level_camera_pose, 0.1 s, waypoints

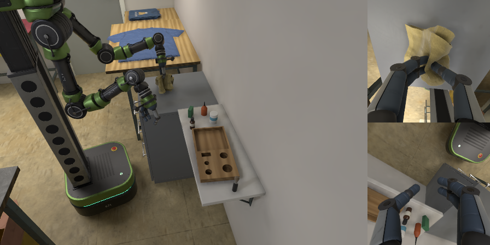R -183 782 895, 0 100 0, -76 0 65, 35, tips 0 -27 145, 12 25 147, -12 25 147. L -158 833 1411, 1 100 0, 22 0 -97, 2, tips 0 12 144, 12 -7 146, -12 -7 146. Base. Camera 904, -2 67 74, 100 2 0
R454695474500600500424500565035t500500500i500500500m500500500 L460708603501600500522500403002t500500500i500500500m500500500 B500500500

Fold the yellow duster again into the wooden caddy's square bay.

L460694603508600501522499403000t500476487i500519490m500519491
